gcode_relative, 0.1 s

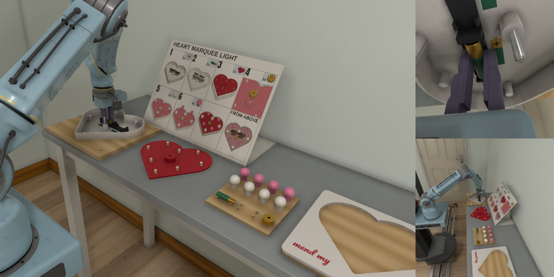R 545 275 821, 1 0 -100, -100 1 -1, 13. Base. Camera -73 -570 1303, 73 50 -47, 60 -80 6

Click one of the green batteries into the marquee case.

G91 G1 X0.0 Y0.0 Z5.0 A0.0 B0.0 C0.0 S0.0
